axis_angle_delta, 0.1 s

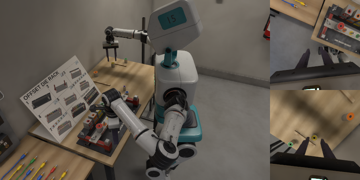R 494 -583 74, 0 0 -100, 99 17 0, 52. L 336 335 192, 0 0 -100, 18 -98 0, 47. Base. Camera 198 962 1004, 5 -77 -63, -100 -5 -1

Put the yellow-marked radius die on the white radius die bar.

right position: -0.1 0.0 -0.3
base: 0.0 0.0 0.0
